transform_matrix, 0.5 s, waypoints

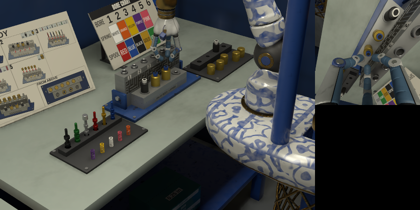R 468 -21 147, 0 -1 -100, 100 0 0, 23, tips 0 -19 147, 17 10 147, -17 9 147. Base. Camera -531 1280 938, 54 -67 -52, -78 -62 -1
matrix: -0.001 1.000 -0.001 0.468 1.000 0.001 -0.008 -0.021 -0.008 -0.001 -1.000 0.147; gripper: 0.023; thumb: 0.000 -0.019 0.147; index: 0.017 0.010 0.147; middle: -0.017 0.009 0.147
base: 0.000 0.000 0.000

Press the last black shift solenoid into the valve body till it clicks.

matrix: -0.002 1.000 -0.004 0.470 1.000 0.002 -0.008 -0.064 -0.008 -0.004 -1.000 0.203; gripper: 0.026; thumb: 0.000 -0.020 0.147; index: 0.019 0.010 0.147; middle: -0.018 0.010 0.146
